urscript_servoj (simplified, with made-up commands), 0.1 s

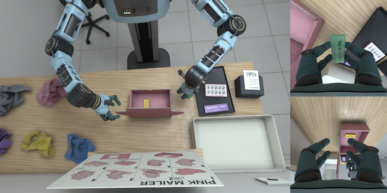R joints 76 30 -59 74 84 -92 -139, 586 -125 1028, 8 34 -94, -100 4 -7, 42, tips 19 -29 131, 19 29 131, -19 29 131, -19 -29 131. L joints 57 49 -59 101 70 -99 -13, 479 236 915, -1 0 -100, -54 84 1, 28, tips 19 20 131, 19 -24 131, -19 -23 131, -19 21 131. Torso joints 712. Base. Camera 745 79 1793, -27 -8 -96, 3 100 -9
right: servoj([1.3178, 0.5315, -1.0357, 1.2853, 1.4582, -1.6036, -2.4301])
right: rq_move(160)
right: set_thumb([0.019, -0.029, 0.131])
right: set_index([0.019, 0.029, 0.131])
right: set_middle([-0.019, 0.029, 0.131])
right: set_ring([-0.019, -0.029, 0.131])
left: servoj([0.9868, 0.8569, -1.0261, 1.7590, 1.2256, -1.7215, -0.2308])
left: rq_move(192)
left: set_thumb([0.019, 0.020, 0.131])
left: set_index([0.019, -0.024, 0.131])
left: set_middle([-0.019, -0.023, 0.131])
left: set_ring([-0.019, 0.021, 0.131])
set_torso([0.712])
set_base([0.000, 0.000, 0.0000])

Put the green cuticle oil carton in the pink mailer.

right: servoj([1.3172, 0.5320, -1.0350, 1.2855, 1.4593, -1.6035, -2.4307])
right: rq_move(159)
right: set_index([0.019, 0.030, 0.132])
right: set_middle([-0.019, 0.030, 0.131])
left: servoj([1.0745, 0.5811, -1.1143, 1.5990, 1.1612, -1.7343, -0.4396])
left: rq_move(226)
left: set_thumb([0.019, 0.005, 0.125])
left: set_index([0.019, -0.001, 0.122])
left: set_middle([-0.019, 0.000, 0.122])
left: set_ring([-0.019, 0.000, 0.123])
set_base([0.000, 0.000, -0.0001])
